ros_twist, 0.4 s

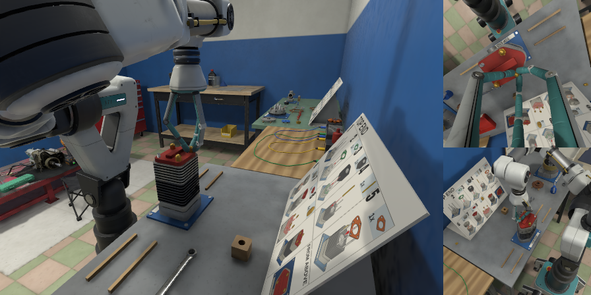R 330 12 183, -1 -1 -100, 88 47 -1, 6, tips 0 -11 198, 11 -3 198, -1 6 197. Camera 612 -451 392, -37 86 -36, 92 39 -2

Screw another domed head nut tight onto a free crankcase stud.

twist: {linear: {x: 0.000, y: -0.002, z: 0.001}, angular: {x: 0.01, y: -0.01, z: 0.01}}
gripper: {position: 0.004}
thumb: {thumb_x: 0.000, thumb_y: -0.009, thumb_z: 0.004}
index: {index_x: 0.016, index_y: 0.010, index_z: 0.008}
middle: {middle_x: -0.016, middle_y: 0.006, middle_z: 0.008}
